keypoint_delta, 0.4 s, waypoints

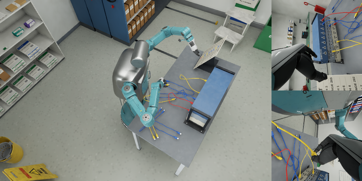R 149 1446 928, 61 79 6, -10 0 99, 2, tips 13 35 124, 16 59 125, 7 45 62. L 444 1345 1203, 56 82 11, -19 0 98, 46, tips 15 -5 124, 15 -88 126, 6 -44 74. Base. Camera 2526, -7 85 52, 100 9 0

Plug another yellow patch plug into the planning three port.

R500500499500500507500500498t501513496i503488496m500500501 L500500500501501496499500504i500501500m500500500 B500501500
